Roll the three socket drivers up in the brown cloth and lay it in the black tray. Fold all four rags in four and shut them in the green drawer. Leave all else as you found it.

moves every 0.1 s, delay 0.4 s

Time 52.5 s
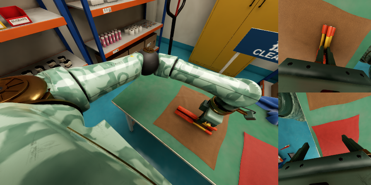C553 R602584235500600500563500578110e619539167 L571610291500600500437500423009e506552321 E540553

L500503500
L500503500
hold
hold
hold
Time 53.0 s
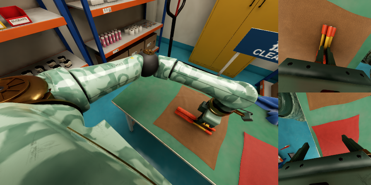C553 R602584235500600500563500578110e619539167 L571612291500600500437500423009e506553321 E540553

L500499500500500500511
hold
hold
hold
hold
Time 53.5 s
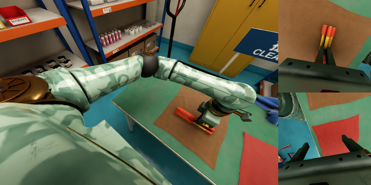C553 R602584235500600500563500578110e619539167 L571613291500600500437500423011e506554321 E540553

hold
R499500500500500500492 L499498500500500500503
R499502500 L499491500
R498505500500500500479 L499482500500500500503
R492512502 L495477500
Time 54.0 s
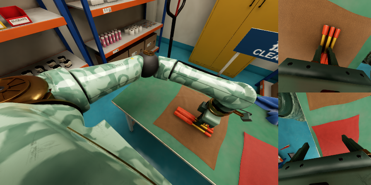C553 R602584235500600500563500578110e619539167 L571613291500600500437500423020e506554321 E540553

R485517506500500500487 L488478502
R479517511 L477486504499500500500
R475515515500500500490 L467494505
R474513516 L461498505
R474512516500500500489 L460499504500500501503
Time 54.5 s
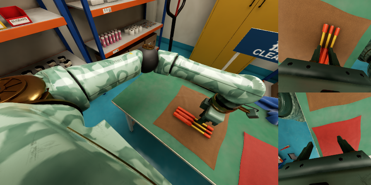C553 R600588236500600500563500578068e619540167 L569605291500600500436500423026e505549322 E540553

R474513515 L461499502
R474514516500500500491 L461499500500500501503
R473517516 L462502497
R473521515501500500495 L464506493e478506510
R476524513 L469514491
